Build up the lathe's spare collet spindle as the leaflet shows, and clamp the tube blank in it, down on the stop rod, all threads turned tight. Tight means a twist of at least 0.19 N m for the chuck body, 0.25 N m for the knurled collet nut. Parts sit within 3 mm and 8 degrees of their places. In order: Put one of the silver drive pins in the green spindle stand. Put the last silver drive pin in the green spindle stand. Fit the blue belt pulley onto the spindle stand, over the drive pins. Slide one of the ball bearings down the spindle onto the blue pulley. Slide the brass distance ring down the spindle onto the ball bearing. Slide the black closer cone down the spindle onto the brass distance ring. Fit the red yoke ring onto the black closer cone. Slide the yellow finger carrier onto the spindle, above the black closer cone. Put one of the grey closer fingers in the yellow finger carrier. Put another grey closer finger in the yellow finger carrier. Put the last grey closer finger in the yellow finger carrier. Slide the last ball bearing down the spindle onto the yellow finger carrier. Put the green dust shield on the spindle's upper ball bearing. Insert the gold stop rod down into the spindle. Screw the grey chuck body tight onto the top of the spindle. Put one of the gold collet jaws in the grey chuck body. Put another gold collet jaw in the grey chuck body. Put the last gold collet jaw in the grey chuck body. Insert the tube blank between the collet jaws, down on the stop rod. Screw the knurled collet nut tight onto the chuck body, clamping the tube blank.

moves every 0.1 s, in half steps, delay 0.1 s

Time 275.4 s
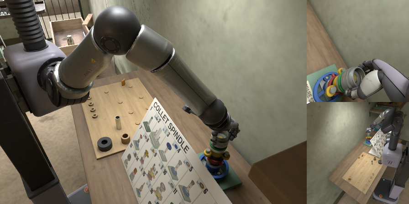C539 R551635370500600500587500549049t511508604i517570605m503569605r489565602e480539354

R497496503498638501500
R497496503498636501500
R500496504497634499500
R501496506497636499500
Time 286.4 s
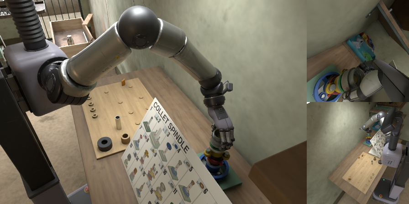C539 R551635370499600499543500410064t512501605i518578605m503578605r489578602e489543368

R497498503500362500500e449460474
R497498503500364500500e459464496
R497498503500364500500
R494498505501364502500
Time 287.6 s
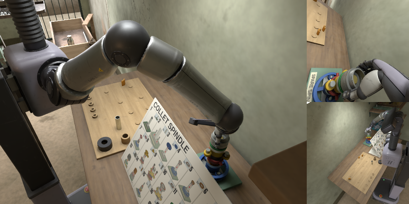C539 R551635371501600500536500593064t512501605i518578605m503578605r489578602e485545351

R495500498498364501500
R496498500498364501500
R496498500499364503500e564584559
R497498499501364502500
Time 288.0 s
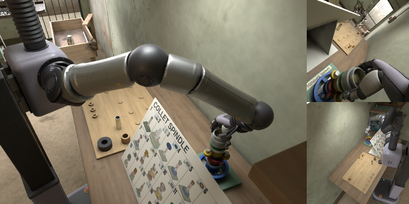C539 R551635370501600500461501592064t512501605i518578605m503578605r489578602e494558353

R496498502501364502500
R496498502501370502500
R495498504501406502500
hold
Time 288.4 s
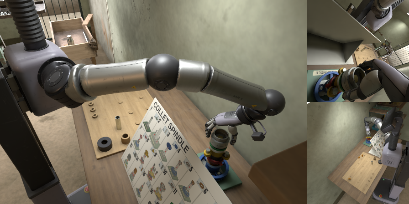C539 R551635370500600500409500541064t512501605i518578605m503578605r489578602e503569365

R496498502500480500500
hold
hold
hold
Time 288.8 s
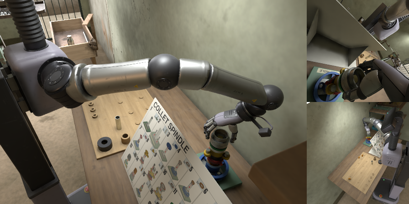C539 R551635370500600501404500527064t512501605i518578605m503578605r489578602e504571368

R498498501500502500500t500505500i500494500m500495500r500496500
R498498501500506500500
R498498501500514500500i500494500r500496500
R496498502500528500500t500504500i500494500m500495500r500496500
R496498502500562500500t500504500i500499500m500495500r500496500
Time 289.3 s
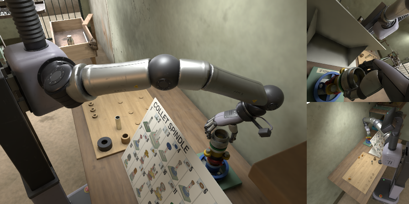C539 R551635370500600501404500529055t513505605i518573605m503573605r489575602e504572368

R496498500500596500500t500499500m500495500r500496500
R497498499500624500500t501499500m500495500r500495500e465446430
R496498500500636500500t501504500i500496500m500499500r500494500
R496498502500640500500t502512499i500493500m501498499
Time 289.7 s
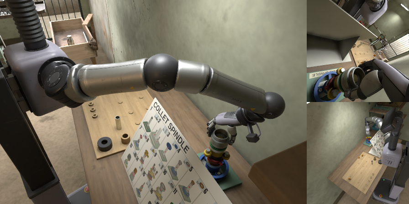C539 R551635370500600500426500567054t511505604i518572605m503570606r489570602e501567361

R496498502502642499500t502519499i499489500m501497499e435418443
R496498502502642499500t502519498m500495499
R496496502502642499500t502520498i499489499m500494499r500498500
R497498503500642500500e442420508
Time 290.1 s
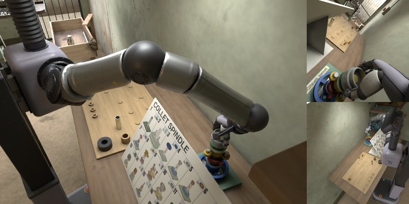C539 R551635370501600500495500600051t512506604i518570605m503569605r489565602e491554351

R499498503500640500500
R498498501500640500500e456436533
R498498501500640500500
R497498499500640500500
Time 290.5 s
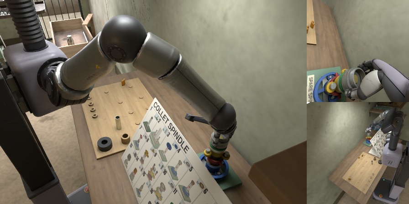C539 R551635370501600500568499574050t511506604i518569605m503569605r489564603e482542353

R498498501498640501500
R496496502498640501500e504472582
R498496501498640501500
R499496503497640499500
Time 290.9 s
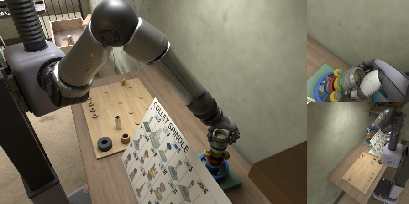C539 R551635370500600500600500503050t512507604i518570605m503569605r489564603e479536359

R499498503499640498500
R497498503499640498500
R496498502500640500500
R497498503501640502500
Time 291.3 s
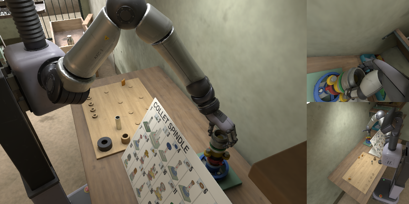C539 R551635370500600500573499431050t512507604i518570605m503569605r489564603e483536377

R497498503501640502500
R497498503500640500500e555570526
R497498503500640500500e556580508
R496498506500640500500e558590474
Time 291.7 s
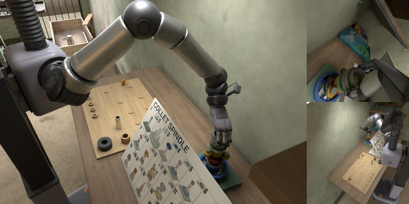C539 R551636370500600500502500400050t512507604i518570605m503569605r489564603e491545382

R495498504501632502500e554594445
R496498502501596502500t500517498i499488499r501498499
hold
R496496502500520500500
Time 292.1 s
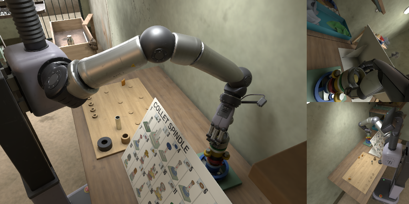C539 R551636370499600500435500424050t513508604i519571605m503570605r489564602e500559377

hold
hold
hold
R496498502500496500500t500508500i499494500m500497500r500499500
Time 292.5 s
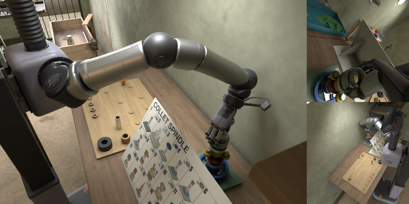C539 R551636370499600500428499430050t513508604i519571605m503570605r490564602e501561376

R496498502500488500500t501500500i500500501m500499500r500499500
R496498502499472498500t500499500i500502500m500502500r500502500
R496498502499452498500t499498500i500503500m500503500r500503500
R498498501500420500500t499497500i500504500m500504500r500505500
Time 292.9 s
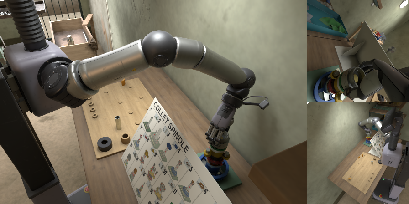C539 R551636370499600500434500425053t514506604i519573606m503571605r490564602e500560376

R497498499500390500500t499494500i500506500m500507500r500511500
R498496501500370500500i499503500m500505500r500512500
R498496501500360500500t499497500
R497496503500358500500
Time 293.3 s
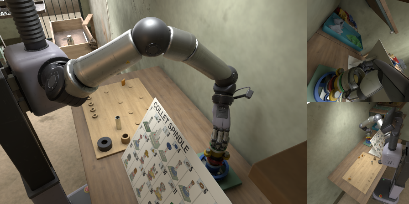C539 R551636370499600500488500401064t513501605i519578606m503577605r490575602e495551373

R496498502500356500500
R497498503500356500500e445454435
R497500503500358500500e445458446
R495500504500358500500e451458483
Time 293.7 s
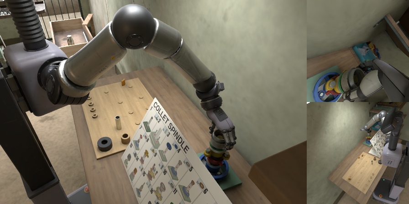C539 R551635370500600499563499423064t512500605i518578606m503578605r490578602e487542364

R495498504500358500500e459466492
R494498505500358500500
R493498503501358502500
R494500501501358502500e499518452
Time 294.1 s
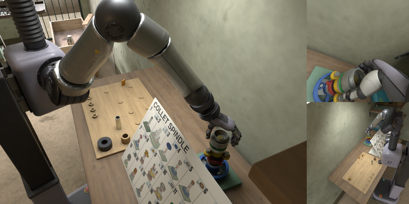C539 R551635371501600499600499491064t512500605i518578606m503578605r490578602e480536361

R497500497500356500500
R498498501500356500500
R496498502500356500500
R496500500500358500500
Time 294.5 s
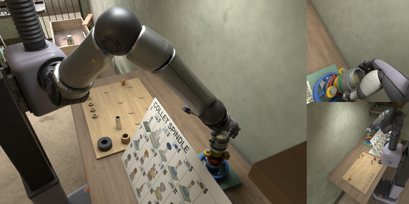C539 R551635370501600500575499566064t512500605i518578606m503578605r490578602e480540353

R496500500501358502500
R497500497501358502500
R495498498498358501500
R495498498498360501500e567588538
